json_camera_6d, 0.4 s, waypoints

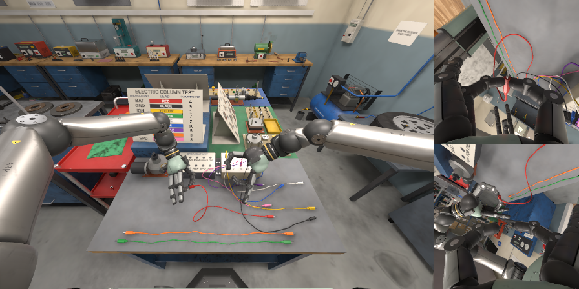R 45 108 530, -80 51 31, 47 86 -22, 22, tips 0 -21 129, 23 103 129, 0 19 130, -23 103 129. L -112 182 595, 44 90 5, 37 -23 90, 4, tips 0 12 128, 23 -78 145, 0 -10 130, -23 -89 140. Base. Head 0 44. Camera 688, 0 -72 -70
{"right": {"position": [0.045, 0.108, 0.530], "rotation": [0.381, 0.028, 0.924, 0.466, 0.858, -0.218], "gripper": 0.022, "thumb": [0.000, -0.021, 0.129], "index": [0.023, 0.103, 0.129], "middle": [0.000, 0.019, 0.130], "ring": [-0.023, 0.103, 0.129]}, "left": {"position": [-0.112, 0.182, 0.595], "rotation": [-0.821, 0.373, 0.432, 0.369, -0.231, 0.900], "gripper": 0.004, "thumb": [0.000, 0.012, 0.128], "index": [0.023, -0.078, 0.145], "middle": [0.000, -0.010, 0.130], "ring": [-0.023, -0.089, 0.140]}, "base": [0.000, 0.000, 0.000], "head": [-0.001, 0.768]}

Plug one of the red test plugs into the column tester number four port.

{"right": {"position": [0.030, 0.126, 0.548], "rotation": [0.296, -0.006, 0.955, 0.492, 0.858, -0.147], "gripper": 0.023, "thumb": [0.000, -0.022, 0.129], "index": [0.023, 0.102, 0.129], "middle": [0.000, 0.019, 0.130], "ring": [-0.023, 0.103, 0.129]}, "left": {"position": [-0.022, 0.161, 0.595], "rotation": [-0.733, 0.475, 0.487, 0.476, -0.155, 0.866], "gripper": 0.000, "thumb": [0.000, -0.004, 0.117], "index": [0.023, -0.079, 0.145], "middle": [0.000, 0.016, 0.110], "ring": [-0.023, -0.088, 0.140]}, "base": [0.000, 0.000, 0.000], "head": [-0.003, 0.769]}
